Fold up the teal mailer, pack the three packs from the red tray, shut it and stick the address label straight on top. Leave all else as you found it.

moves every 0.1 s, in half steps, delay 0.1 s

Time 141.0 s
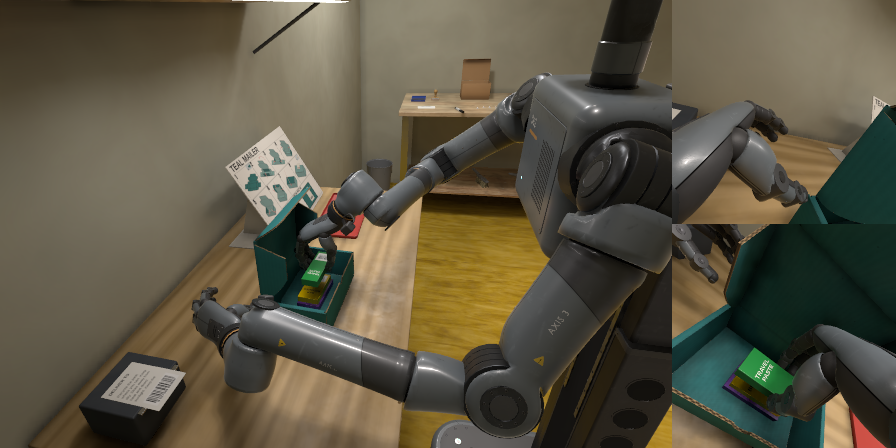C529 R487632436500600500404500527035t517519624i526571625m506571624r485570621e571595497 L446627402507541591597519484075t517499624i528408625m506408624r483407621e553610333

R499546501
R501528499t501509499i500495499m500498500r500499500
R501512499t500503500i500498500m500499500
Rt500499500i500501500m500501500r500501500
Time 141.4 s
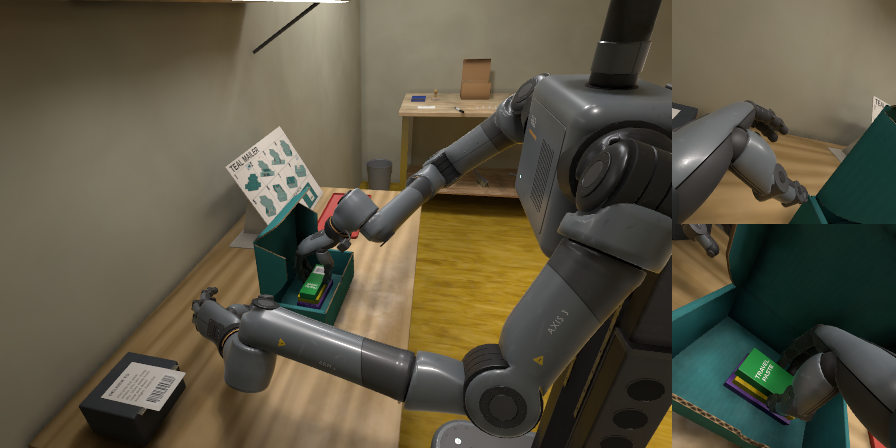C529 R485643438500600500404500527035t517519624i526571625m506571625r485570621e573598496 L446627402507541591597519484075t517499624i528408625m506408624r483407621e553610333

Rt500499500i500501500m500501500r500501500
Rt500498500i500502500m500502500r500502500
Rt500498500i500502500m500503500r500503500
Rt500495500i501507500m500507500r499507500
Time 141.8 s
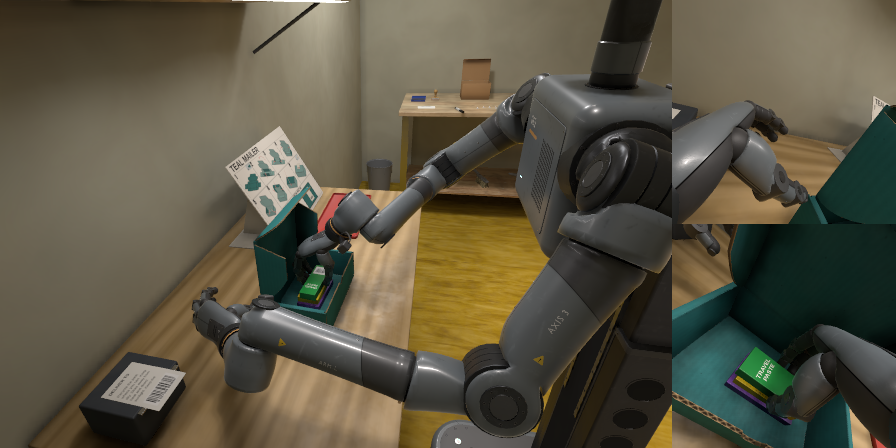C529 R485644438500600500404500527039t517517624i526572625m506572625r485571621e573598496 L446627402507541591597519484075t517499624i528408625m506408624r483407621e553610333

Rt500495500i501508500m500507500r499509500
Rt500497500
Ri500502500
Rm500501500
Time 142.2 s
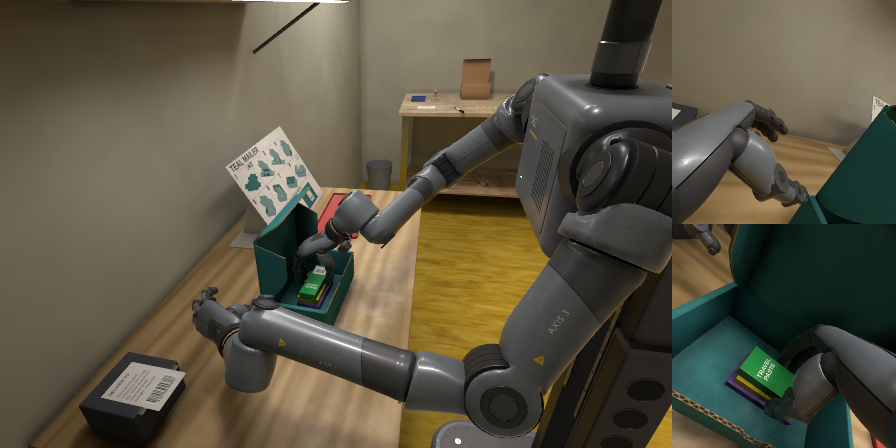C529 R485644438500600500404500527050t517513624i527580625m506579625r485579621e573598496 L446627402507541591597519484075t517499624i528408625m506408624r483407621e553610333

hold
R500492500t500501500
R504458498500502500500e492486509
R508422497t500499500i500501500m500501500e486478515
